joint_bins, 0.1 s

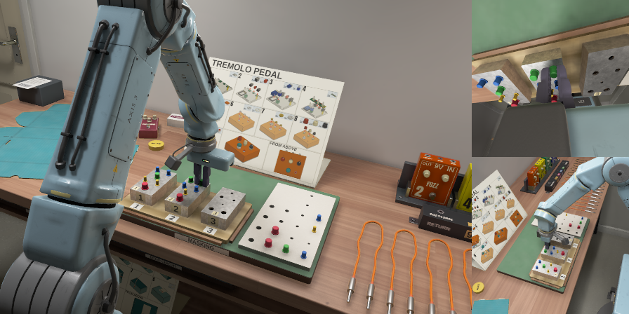R joints -6 30 -2 112 -9 43 -7, 525 44 938, 1 1 -100, -1 -100 -1, 10. Torso joints 520. Base. Camera -200 -325 1441, 82 32 -47, 39 -92 6

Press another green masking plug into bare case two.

128 128 128 128 128 128 128 88 128 128 128 128
